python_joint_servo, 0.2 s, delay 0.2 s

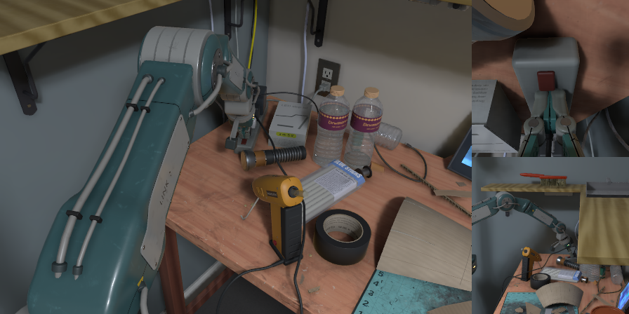R joints -33 61 64 -2 31 1, 635 404 41, 35 21 -91, -55 83 -2, 0. Base. Camera 12 -219 617, 55 58 -59, 72 -69 0
arm.servo_j([-0.585, 1.071, 1.111, -0.032, 0.534, 0.020])
arm.gripper.move(0.000)
base.move(0.000, 0.000, 0.000)

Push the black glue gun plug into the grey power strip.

arm.servo_j([-0.586, 1.087, 1.063, -0.031, 0.564, 0.020])
